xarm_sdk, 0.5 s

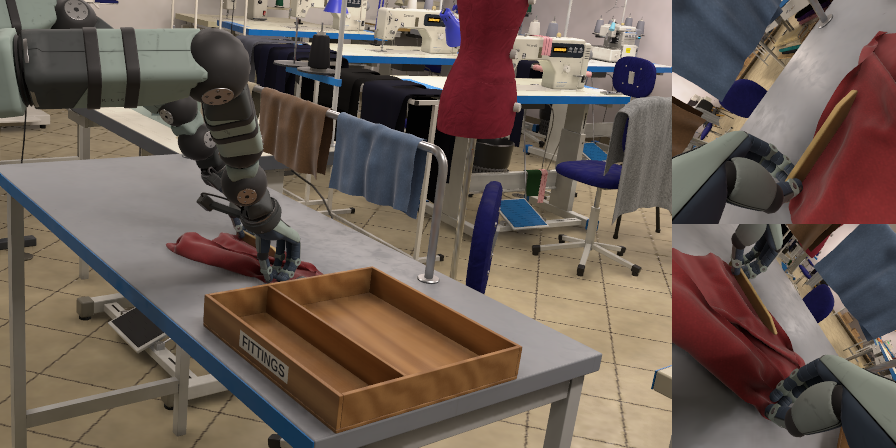R 590 -125 832, -1 0 -100, 97 24 -1, 3, tips 13 33 104, 17 48 105, 3 48 105, -11 43 102. L 654 72 837, -1 -1 -100, -99 12 1, 3, tips 13 -34 103, 17 -50 105, 4 -49 104, -11 -47 102. Base. Camera -175 -1245 1354, 59 75 -30, 80 -60 9
right.set_servo_cartesian([590.3, -124.6, 832.4, -179.5, -0.3, 104.1])
right.set_gripper_position(30)
right.move_thumb(12.6, 32.6, 103.9)
right.move_index(17.3, 47.8, 105.0)
right.move_middle(3.1, 48.3, 105.1)
right.move_ring(-10.5, 43.3, 101.8)
left.set_servo_cartesian([653.5, 72.0, 836.7, 179.7, -0.5, -96.6])
left.set_gripper_position(29)
left.move_thumb(13.4, -33.9, 103.3)
left.move_index(17.4, -49.7, 104.7)
left.move_middle(3.6, -48.9, 104.2)
left.move_ring(-11.0, -47.1, 101.7)
base.move(0.0, 0.0, 0.0)

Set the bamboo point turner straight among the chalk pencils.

right.set_servo_cartesian([573.1, -127.1, 830.9, -177.6, -0.1, 101.2])
right.set_gripper_position(43)
right.move_thumb(12.3, 31.8, 104.1)
right.move_index(17.4, 48.1, 104.4)
right.move_middle(3.1, 48.7, 105.4)
right.move_ring(-10.5, 43.2, 101.8)
left.set_servo_cartesian([653.6, 72.1, 835.0, 179.6, -0.5, -96.6])
left.set_gripper_position(0)
left.move_thumb(14.8, -49.7, 96.3)
left.move_index(16.9, -39.7, 100.6)
left.move_middle(3.8, -45.0, 102.4)
left.move_ring(-10.7, -45.2, 100.9)
base.move(0.0, 0.2, 0.0)
